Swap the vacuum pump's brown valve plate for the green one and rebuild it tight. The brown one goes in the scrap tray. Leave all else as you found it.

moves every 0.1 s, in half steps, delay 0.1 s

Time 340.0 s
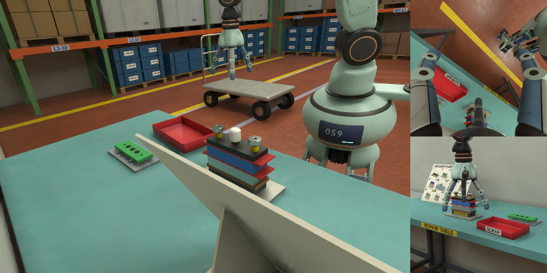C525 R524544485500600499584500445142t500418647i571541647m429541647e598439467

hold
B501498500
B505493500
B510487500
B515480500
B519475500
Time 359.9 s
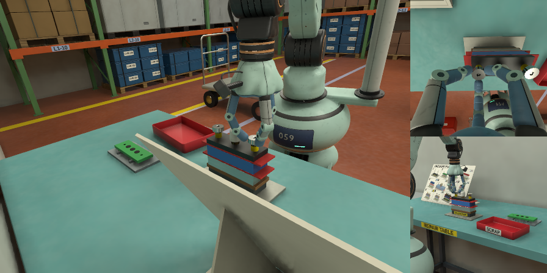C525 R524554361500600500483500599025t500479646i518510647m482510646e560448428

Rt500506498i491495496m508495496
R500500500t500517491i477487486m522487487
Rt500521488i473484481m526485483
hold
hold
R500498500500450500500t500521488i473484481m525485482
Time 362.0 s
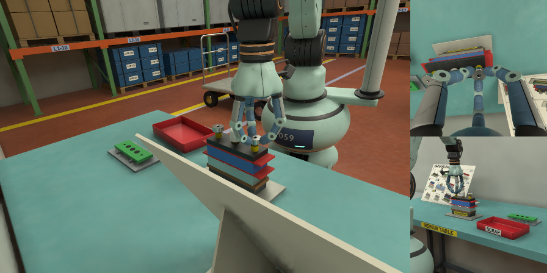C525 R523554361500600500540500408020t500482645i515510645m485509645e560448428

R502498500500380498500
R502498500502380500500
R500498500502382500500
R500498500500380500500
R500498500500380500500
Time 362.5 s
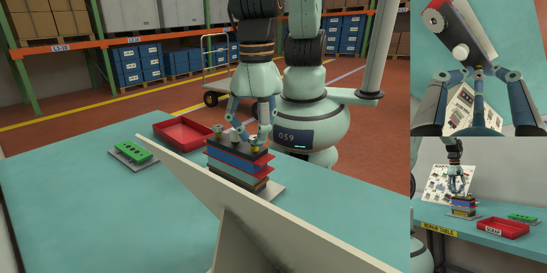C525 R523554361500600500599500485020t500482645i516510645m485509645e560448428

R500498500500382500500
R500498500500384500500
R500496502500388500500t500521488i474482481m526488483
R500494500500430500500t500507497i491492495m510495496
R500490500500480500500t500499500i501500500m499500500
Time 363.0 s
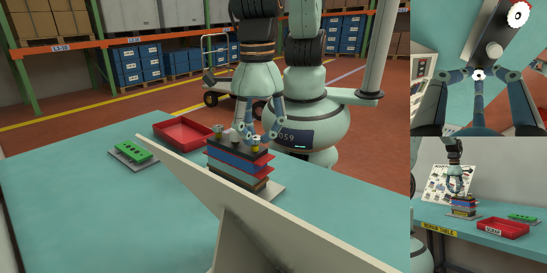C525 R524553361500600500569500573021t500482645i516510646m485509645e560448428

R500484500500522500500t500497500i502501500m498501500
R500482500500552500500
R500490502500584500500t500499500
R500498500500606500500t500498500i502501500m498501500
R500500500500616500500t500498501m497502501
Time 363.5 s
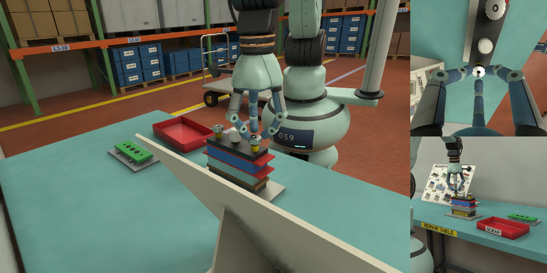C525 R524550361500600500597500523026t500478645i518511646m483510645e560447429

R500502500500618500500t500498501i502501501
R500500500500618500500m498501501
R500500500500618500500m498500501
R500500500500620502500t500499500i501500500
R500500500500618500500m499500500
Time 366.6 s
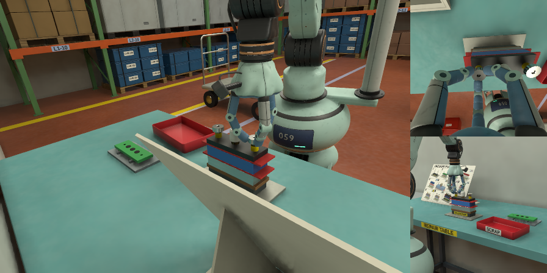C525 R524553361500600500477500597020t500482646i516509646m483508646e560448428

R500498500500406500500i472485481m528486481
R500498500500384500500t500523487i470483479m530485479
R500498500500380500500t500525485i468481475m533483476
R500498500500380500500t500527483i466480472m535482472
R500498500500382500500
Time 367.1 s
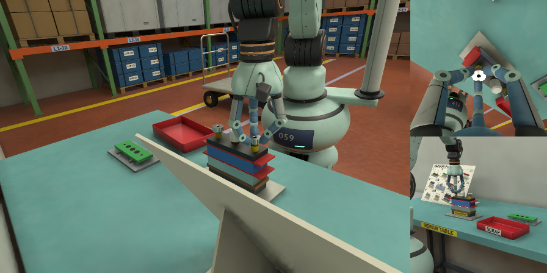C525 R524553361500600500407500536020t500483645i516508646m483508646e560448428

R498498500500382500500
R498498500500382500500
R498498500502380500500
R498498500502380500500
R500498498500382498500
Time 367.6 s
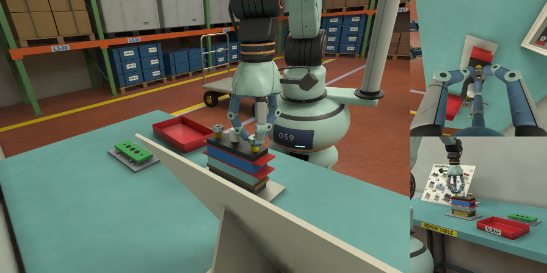C525 R524553362500600500427500432020t500483645i516508646m483508645e560448428

R500498498500382498500
R500498498500382500500
R500498498500382500500
R500498498500382500500
R500498498500380500500
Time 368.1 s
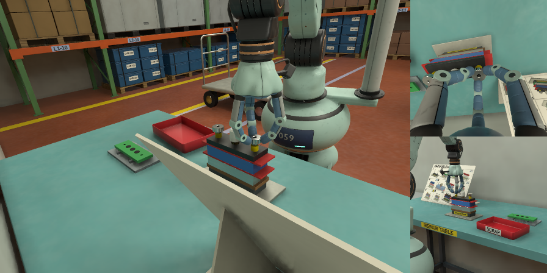C525 R523553362500600500539499408020t500483645i516508646m483508645e560448428

R500498498500380500500
R500498498500380500500
R502498498500382500500
R502498498500382500500
R502498500500380500500
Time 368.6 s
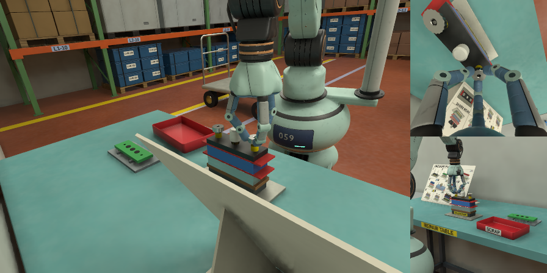C525 R523553361501600500599499485020t500483645i517508646m484508645e560448428

R502498500500382500500
R502498500500382500500
R502496500500388500500t500521488i472485480m528486481
R502494500500432500500t500507497i489494495m510495495
R502490500500480500500t500499500i501500500m499500500
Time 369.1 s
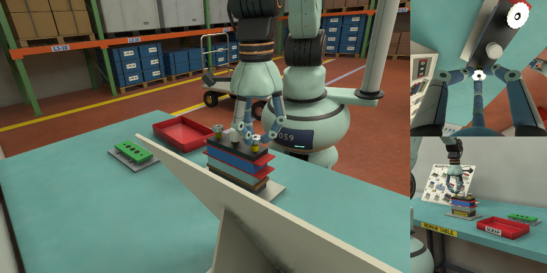C525 R523553361501600500569500573021t500482645i517508646m483508646e560448428

R500484500500522500500t500497500i502501500m497501500
R500482500500552502500i502501499
R500490502500584502500
R500498500500608500500t500498500i502502500m499502500
R500500500500616500500t500497501i501502501m499502501
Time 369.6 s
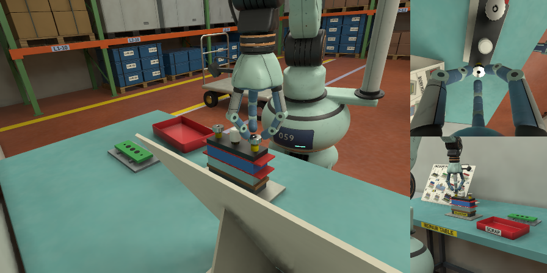C525 R524550361500600500597500523027t500479645i520510646m481510646e561447429

R500500500500616500500i501502501m499502501
R500500500498618500500t500498501
R500502500500620500500m499501500
R500502500500618500500m499501500
R500500500500618500500
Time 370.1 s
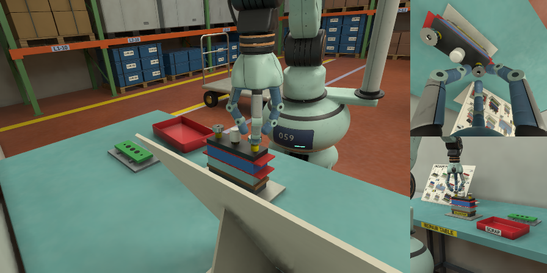C525 R524550361500600500563500422031t500476647i521511647m479512646e560447429

R500498500500616500500
R500500500500618500500
R500502500500620500500
R500500500500620500500
R500500500500618500500
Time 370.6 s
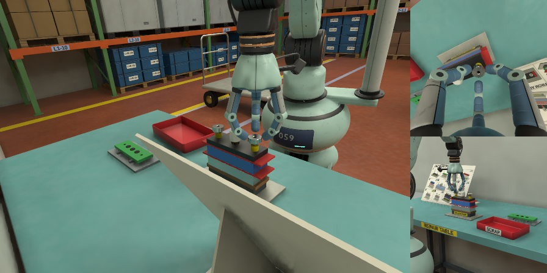C525 R524550361501600500459500409031t500476647i521511647m479512646e560447429

R500500500500618502500
R500500500500618502500
R500500500498618500500
R500500500498620500500
R500500500500620500500
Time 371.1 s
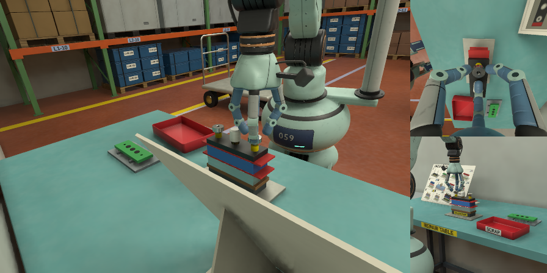C525 R524550361500600500400500508031t500476647i521511647m479512646e561447429

R500500500500618500500
R500500500500618500500
R500500500500618502500
R500502500500614502500t500501500i499500500
R500510500500594500500m501499500
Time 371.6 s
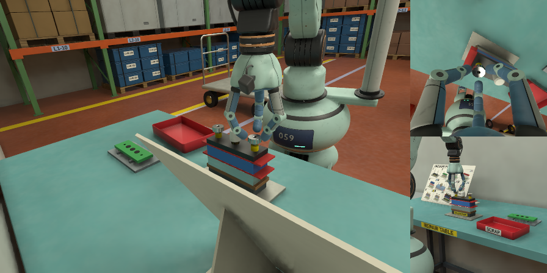C525 R524551361500600500453500588031t500476647i520511647m479512646e560447429

R500518500500568500500t500505500i496498500m504498500
R500514500500538500500t500504500
R500504500500512500500t500503499i496498499m503498499
Rt500509496i487493494m512493494
Rt500515493i481489489m518489490
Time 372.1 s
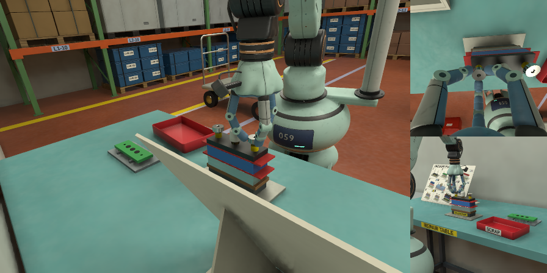C525 R524553361501600500484500599022t500481646i517510646m483510646e560448428

Rm517490491
Rt500511495i486492492m513493493
Rt500510495i487493493m512493494
Ri488493493m511493494
R500500500500492500500t500509496
R500500500500450500500
R500498500500406500500t500511495i486491492m513492493
R500498500500386500500t500513494i485489491m516492492
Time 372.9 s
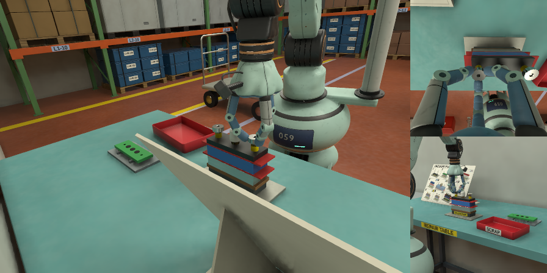C525 R524553361500600500449500586022t500481646i516510646m483508646e560448428

R500500500500382500500t500515493i483487490m519492490
R500498500500382500500t500516492i481486488m521491488
R500498500500380498500t500517491i480485487m522490487
R500500500500380498500i481485487m521490488
R500498500500380500500t500516492m520491488
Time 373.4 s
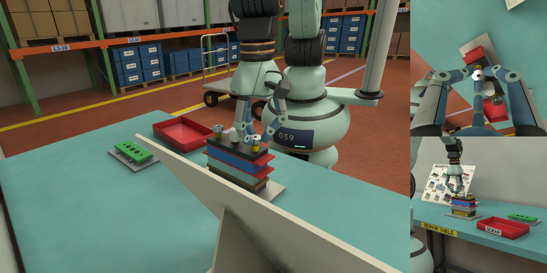C525 R524553361501600500400501503021t500481646i515510646m483508645e560448428

R500498500500382500500m521491488
R500498500500382500500
R500498500500380500500
R500498500500380500500
R500498500502380500500
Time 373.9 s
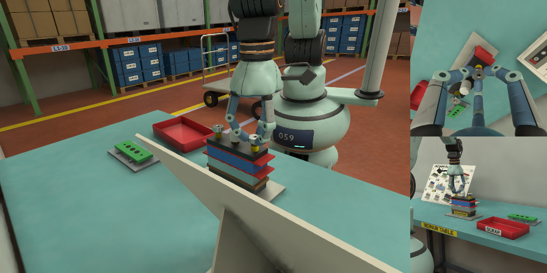C525 R524553362500600500453500412021t500481646i516510646m484509645e560448428

R500498498502380500500t500517492i481484487
R500498498500380500500
R500498500500384500500
R500498500500382500500
R500500500502380500500t500516492i481486488m519491490
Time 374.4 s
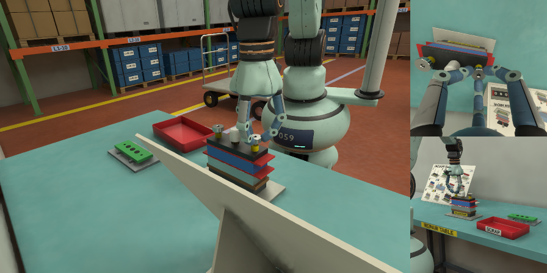C525 R523553361500600500559500419021t500481646i516509646m484509645e560448428

R500498500500382500500
R500498500500382500500i482486488m518492490
R500500502500382500500t500515492m517491490
R500500500502380500500i481489489m516490491
R500500500502380500500m514488491
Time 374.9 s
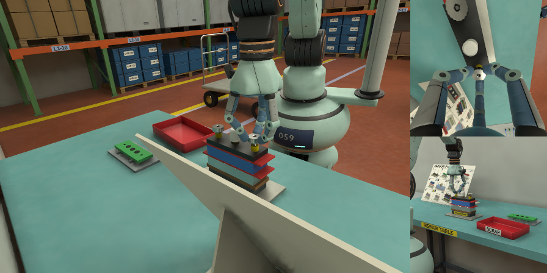C525 R524553361500600500598500518021t500481646i518506646m486511645e560448428

R500500500500388500500t500516492i479490488m515487490
R500494502500432500500t500517492i477489487m517486489
R500490500500476500500t500518491i477489486m518486488
R500492500
Rm517486489
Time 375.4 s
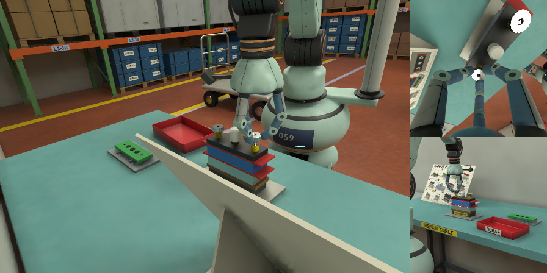C525 R524552361500600500567500574021t500481646i517507646m485511645e560447429

hold
Rt500517491i478490487m516485489
hold
hold
hold
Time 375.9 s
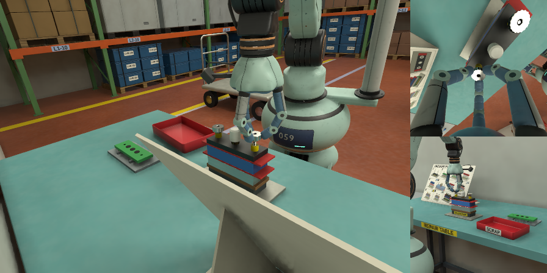C525 R524551361500600500568500574021t500481646i516508645m484510645e560447429

R502502500t500518491i478489487m519485487
Rt500516492i481490489m516487489
R500500500t500513494i485492492m513489492
hold
Ri486490492m514490492
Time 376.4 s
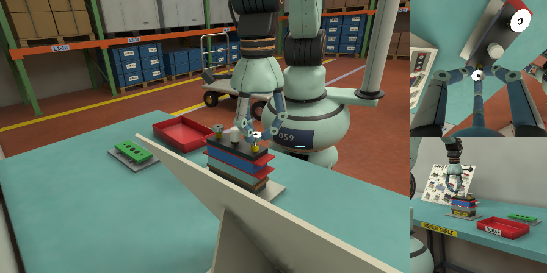C525 R524552361500600500568500573021t500481646i515510645m482508646e560447429

R500492500m515491492
R500478500
R509472495500520500500
R525476487500554500500
R536486479500578500500t500514493i486488491m516491491
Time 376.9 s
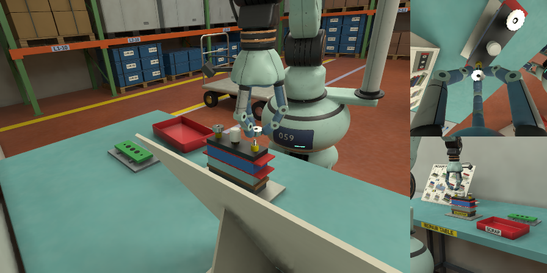C525 R525547361500600500576500565021t500481646i515510645m483508646e562446430

R541496477500588500500t500516492i484487490m518490490
R543504476500594500500t500518491i482486488m521489488
R541508477500594500500t500519490i480486487m522488487
R541514477498594500500
R541518477498594500500m520486487
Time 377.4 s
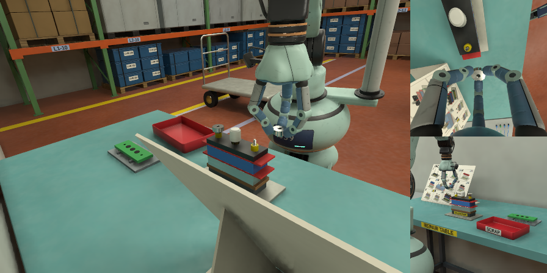C525 R536547355500600500599500486021t500481646i516507645m484510645e565447427

R541526477500594498500i479488487m519485487
R541532477500594498500
R541546477500594500500
R542562479500592500500
R538578479498580500500
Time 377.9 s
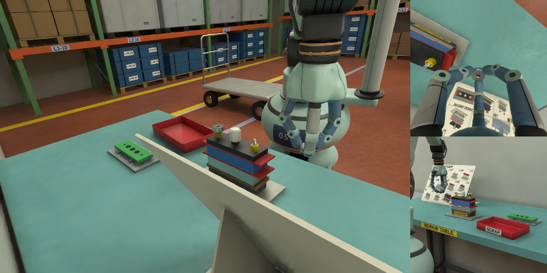C525 R548557348500600501552500415021t500481646i516507645m484510645e567451420

R526590485498562500500
R517592492498542500500i478489487m519484487
R510580497500520500500
R504560498
R500538500498502498500
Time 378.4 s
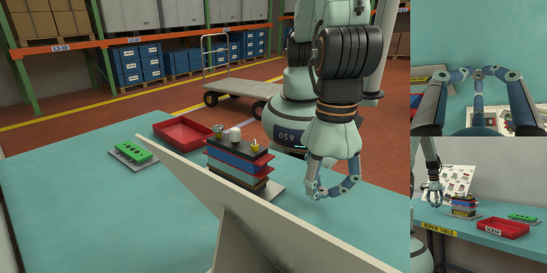C525 R554580345500600501512501401021t500481646i516508645m484509645e566461409

R500520500i480489488m519485487
R500508500t500516492i483491491m516487489
Rt500513494i487493494m512489492
hold
Ri487492493
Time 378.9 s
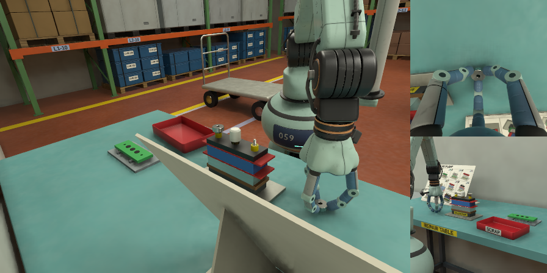C525 R554584345501600500511500401021t500481646i516509646m483509646e565462408

R500500500500500502500t500507497i493496496m507494496
Rt500501500i500499500m501500500
Rt500498500i502501500m499501500
Rt500496500i504501500m497502500
R500500500t500494500i507503500m495503500
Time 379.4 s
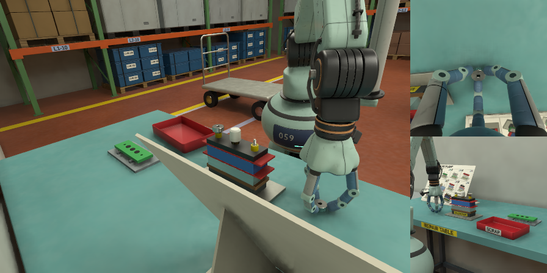C525 R554584345500600500512500401027t500478646i518510646m481510646e566462408

Rt500494500i507504500m494504500
Rm497503500
hold
hold
Ri500500501m500500501
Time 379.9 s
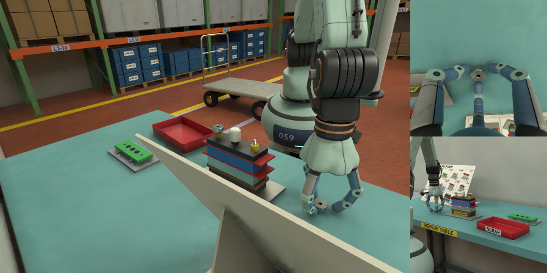C525 R554584345500600500511500401040t500472646i524514647m476514647e566462408

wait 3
R500482500
R500460500
R498434502500504500500
R493414505500512500500
R483400512500532500500
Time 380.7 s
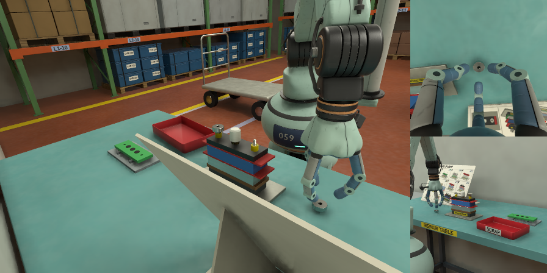C525 R553571346500600500507500400039t500472646i524514647m476514647e567455414

R472400520500554500500i498499499m501499499
R461412529502576500500i499500500m500500499
R454428534502592500500m501499499
R450448537500598500500t500503499i495497498m505497498
R450464537500600500500t500499500i499499499m499501500
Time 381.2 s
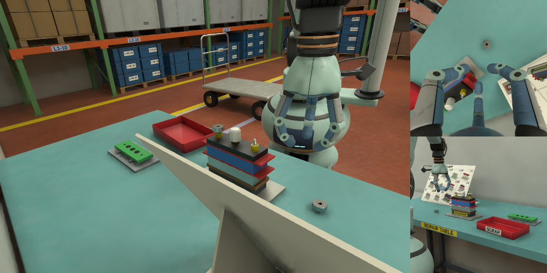C525 R542549354500600499439500420036t500473646i523513646m478513646e566446427

R450474537500600500500t500504499i493496498m505497499
R450482537500600500500t500498501i502501501m498501501
R450488538502600500500t500504499i495497498m506497498
R450492537502600500500t500498501i503502501m498501501
R450496537500600502500t500502499i498499499m503499499
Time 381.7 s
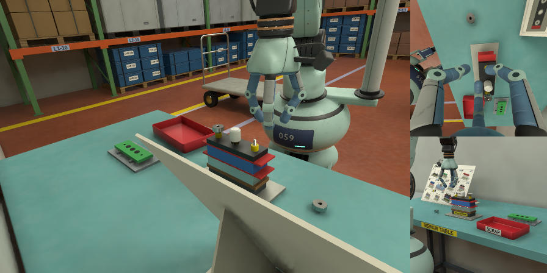C525 R529544364501600500400501503029t500475646i519511645m481511645e564444434

R450500538500600502500t500500501i504502502m497502502
R450500538500600502500
R450500537500600502500t500498501i502501501m498501501
R450500537500602500500t500501500
R450500537500602500500i499499500m501499500
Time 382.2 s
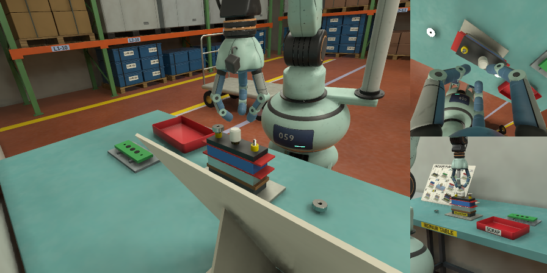C525 R515544374501600499445501583034t500474647i522512646m479512646e561443437

R452504534502596502500i499500500m500499500
R456512534502590502500m500500501
R474530521500556502500m500501500
R491544507500522500500
R498540500
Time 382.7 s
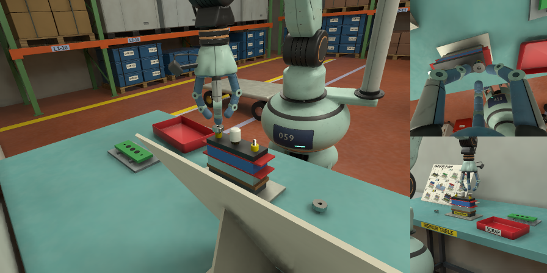C525 R506551380501600500505500600032t500476646i521512646m479513647e557445437

R500530500t500505500i496497500m504497500
R500516500
R500506500t500505500i496497500m504497500
Rt500505500i496498500m505497500
Rt500506497i492496496m508495496
Rt500517491i478487486m522487486
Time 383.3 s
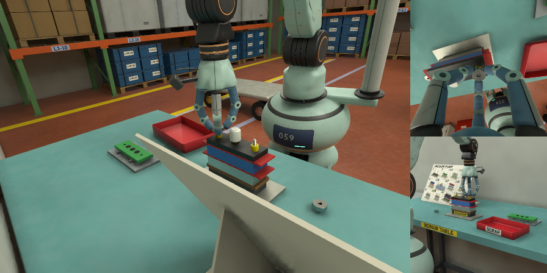C525 R506554380501600500505500600023t500481647i517510647m483510647e555446435

Rt500527483i467481473m534480473
Rt500529482i465480471m535479470
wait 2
Rt500526484i469482475m532480474
Rt500520489i475486483m526483482
R502496500m525483482
hold
Rt500521488i473485481m526482480
Rt500524486i470483478m530480477
Rt500527483i467482474m532479473
R502496500500498500500t500528482i466481472m534478471
R500496500500488500500
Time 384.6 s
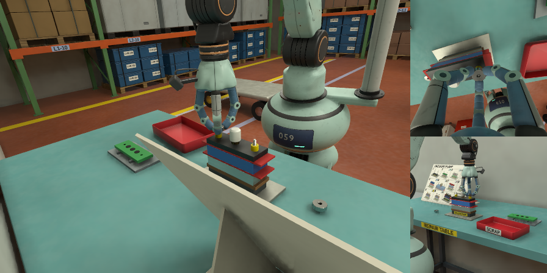C525 R506554380501600500504500600020t500482645i516509645m484510646e555446435

R500496500500474500500
R500496500500458500500t500525485i469482476m531479474
R502496500500444500500t500524486i471483478m530480476
R502496500500430500500i471483479
R500496500500416500500
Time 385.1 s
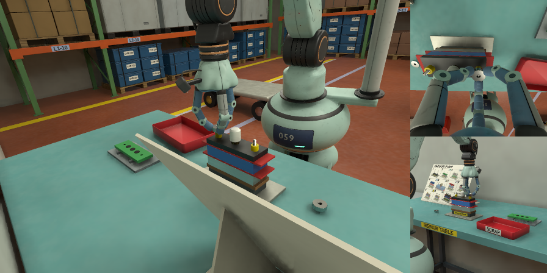C525 R506554380500600500461500592020t500482645i515510645m484510646e555446435

R500496500500404500500t500525485i470482477m532480475
R500496502500392500500t500526484i469481475m533479473
R500496502500386500500t500528482i468480473m535478470
R500496500500386498500
R500496500500388498500
